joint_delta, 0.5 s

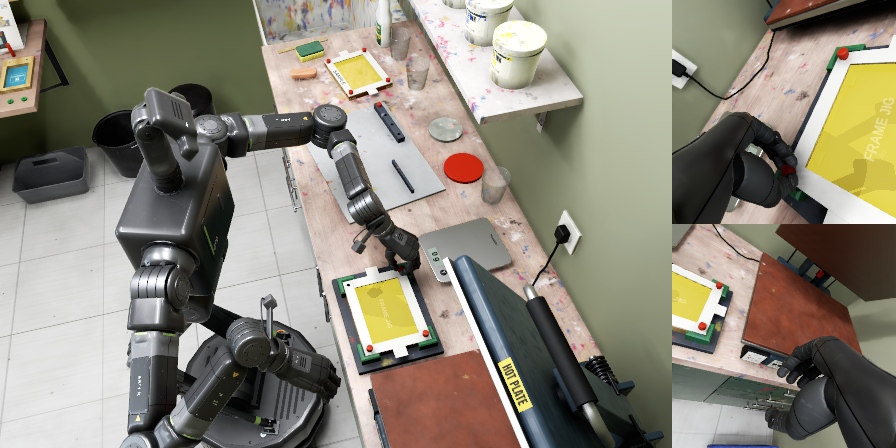R joints 12 69 15 137 69 -95 39, 341 -343 202, 0 0 -100, 100 0 0, 38, tips 15 20 124, 21 74 125, 4 74 126, -12 74 122, -28 76 109. L joints 74 30 -84 100 45 -69 59, 514 47 56, 0 0 -100, -96 28 0, 7, tips 15 -33 124, 23 -52 125, 6 -58 125, -10 -43 56, -22 -42 51. Torso joints 365. Base. Camera 494 -835 1383, -10 61 -79, 99 10 -5

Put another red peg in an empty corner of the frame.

R500500500500500500500500t500500500i500500500m500500500r500500500l500500500 L499500499500499501500513t500507500i501490500m500493500r500501502l500501502 B500500500
